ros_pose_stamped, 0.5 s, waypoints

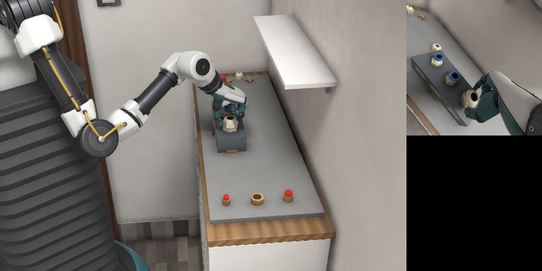R 456 -366 99, 0 -1 -100, 97 -24 0, 28, tips 15 17 124, 16 76 125, 7 44 67, -9 40 59, -21 40 54. Base. Camera -264 -1284 796, 47 70 -54, 81 -58 -3
pose: {position: {x: 0.4558, y: -0.3658, z: 0.0988}, orientation: {x: 0.789, y: 0.615, z: -0.004, w: 0.004}}
gripper: {position: 0.0280}
thumb: {thumb_x: 0.0152, thumb_y: 0.0170, thumb_z: 0.1244}
index: {index_x: 0.0159, index_y: 0.0764, index_z: 0.1253}
middle: {middle_x: 0.0065, middle_y: 0.0436, middle_z: 0.0672}
ring: {ring_x: -0.0093, ring_y: 0.0402, ring_z: 0.0595}
little: {little_x: -0.0214, little_y: 0.0397, little_z: 0.0539}
base: {forward: 0.0000, left: 0.0000, turn_left: 0.000}

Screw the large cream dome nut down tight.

pose: {position: {x: 0.4557, y: -0.3650, z: 0.0990}, orientation: {x: 0.397, y: 0.918, z: 0.001, w: 0.005}}
gripper: {position: 0.0224}
thumb: {thumb_x: 0.0152, thumb_y: 0.0226, thumb_z: 0.1244}
index: {index_x: 0.0146, index_y: 0.0766, index_z: 0.1253}
middle: {middle_x: 0.0065, middle_y: 0.0436, middle_z: 0.0744}
ring: {ring_x: -0.0103, ring_y: 0.0402, ring_z: 0.0657}
little: {little_x: -0.0214, little_y: 0.0387, little_z: 0.0601}
base: {forward: 0.0000, left: 0.0001, turn_left: 0.000}
